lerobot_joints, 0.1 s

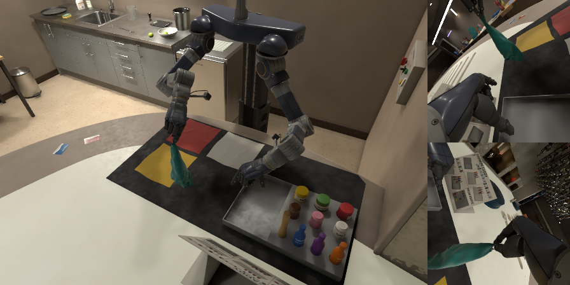R joints -8 68 -51 78 25 -74 9, 580 142 319, 40 -5 -91, 62 75 23, 0, tips 11 41 124, 17 49 125, 7 45 63, -10 43 56, -22 42 51. L joints 75 49 -49 80 76 -90 -63, 473 414 179, 12 -4 -99, -66 74 -11, 72, tips 15 12 123, 15 -106 124, 6 -44 74, -10 -40 66, -22 -39 59. Torso joints 791. Base. Camera 1011 797 989, -51 -53 -67, -69 72 -4
{"right_j1.pos": -7.5, "right_j2.pos": 67.8, "right_j3.pos": -51.0, "right_j4.pos": 77.8, "right_j5.pos": 24.9, "right_j6.pos": -74.1, "right_j7.pos": 9.2, "right_grip.pos": 0, "right_thumb_x.pos": 10.6, "right_thumb_y.pos": 41.1, "right_thumb_z.pos": 124.4, "right_index_x.pos": 17.0, "right_index_y.pos": 48.7, "right_index_z.pos": 124.8, "right_middle_x.pos": 6.6, "right_middle_y.pos": 44.9, "right_middle_z.pos": 62.7, "right_ring_x.pos": -10.2, "right_ring_y.pos": 43.0, "right_ring_z.pos": 55.9, "right_little_x.pos": -22.0, "right_little_y.pos": 41.9, "right_little_z.pos": 50.6, "left_j1.pos": 74.8, "left_j2.pos": 48.6, "left_j3.pos": -48.7, "left_j4.pos": 79.9, "left_j5.pos": 76.2, "left_j6.pos": -90.2, "left_j7.pos": -63.3, "left_grip.pos": 75, "left_thumb_x.pos": 14.8, "left_thumb_y.pos": 12.4, "left_thumb_z.pos": 122.9, "left_index_x.pos": 15.1, "left_index_y.pos": -105.6, "left_index_z.pos": 123.7, "left_middle_x.pos": 6.1, "left_middle_y.pos": -43.6, "left_middle_z.pos": 74.1, "left_ring_x.pos": -10.0, "left_ring_y.pos": -40.2, "left_ring_z.pos": 66.3, "left_little_x.pos": -21.7, "left_little_y.pos": -39.4, "left_little_z.pos": 59.2, "t1.pos": 790.8, "forward.pos": 0.0, "left.pos": 0.0, "turn_left.pos": 0.0}

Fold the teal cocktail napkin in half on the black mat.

{"right_j1.pos": -4.8, "right_j2.pos": 68.9, "right_j3.pos": -51.5, "right_j4.pos": 76.5, "right_j5.pos": 33.6, "right_j6.pos": -70.5, "right_j7.pos": -1.4, "right_grip.pos": 0, "right_thumb_x.pos": 17.6, "right_thumb_y.pos": 64.6, "right_thumb_z.pos": 114.5, "right_index_x.pos": 21.3, "right_index_y.pos": 27.9, "right_index_z.pos": 115.0, "right_middle_x.pos": 6.6, "right_middle_y.pos": 44.7, "right_middle_z.pos": 62.9, "right_ring_x.pos": -10.7, "right_ring_y.pos": 43.3, "right_ring_z.pos": 55.5, "right_little_x.pos": -21.6, "right_little_y.pos": 41.9, "right_little_z.pos": 50.5, "left_j1.pos": 73.1, "left_j2.pos": 51.4, "left_j3.pos": -47.8, "left_j4.pos": 74.0, "left_j5.pos": 77.5, "left_j6.pos": -91.1, "left_j7.pos": -63.6, "left_grip.pos": 75, "left_thumb_x.pos": 14.8, "left_thumb_y.pos": 12.6, "left_thumb_z.pos": 123.0, "left_index_x.pos": 15.1, "left_index_y.pos": -105.8, "left_index_z.pos": 123.8, "left_middle_x.pos": 5.8, "left_middle_y.pos": -43.6, "left_middle_z.pos": 73.2, "left_ring_x.pos": -10.0, "left_ring_y.pos": -40.2, "left_ring_z.pos": 66.4, "left_little_x.pos": -20.9, "left_little_y.pos": -39.4, "left_little_z.pos": 58.3, "t1.pos": 790.7, "forward.pos": 0.0, "left.pos": 0.0, "turn_left.pos": 0.0}
